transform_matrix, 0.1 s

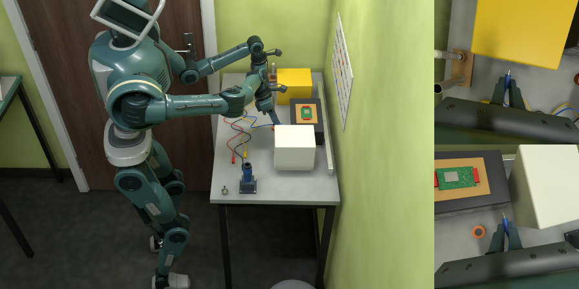R 548 5 97, 34 -32 -89, -20 -94 26, 11. L 568 295 78, 24 -1 -97, -21 -98 -5, 11. Base. Camera 204 -1385 1376, 5 72 -70, 99 -13 -6
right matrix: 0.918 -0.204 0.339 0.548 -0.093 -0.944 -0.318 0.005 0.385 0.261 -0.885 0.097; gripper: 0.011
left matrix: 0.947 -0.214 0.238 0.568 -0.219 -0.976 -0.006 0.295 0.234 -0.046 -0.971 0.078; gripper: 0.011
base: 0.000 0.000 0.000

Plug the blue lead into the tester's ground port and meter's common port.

right matrix: 0.918 -0.205 0.340 0.548 -0.089 -0.941 -0.326 0.005 0.387 0.269 -0.882 0.093; gripper: 0.000
left matrix: 0.947 -0.214 0.238 0.568 -0.219 -0.976 -0.007 0.295 0.234 -0.046 -0.971 0.078; gripper: 0.000
